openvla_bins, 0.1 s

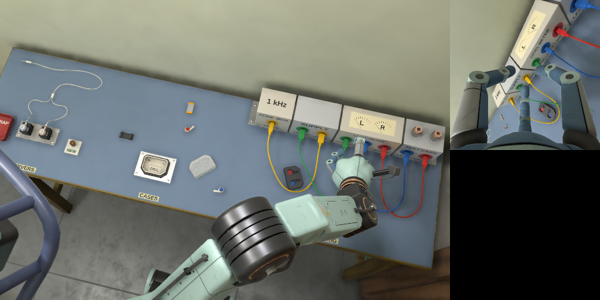R 315 2 1233, 20 -53 82, -16 81 56, 39, tips 0 -27 146, 25 14 146, -24 14 146. Base. Camera 1323, 1 -33 -94

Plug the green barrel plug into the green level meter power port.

127 131 118 128 129 129 71 128 128 128 128 128 128 128 128 128 128 128 128
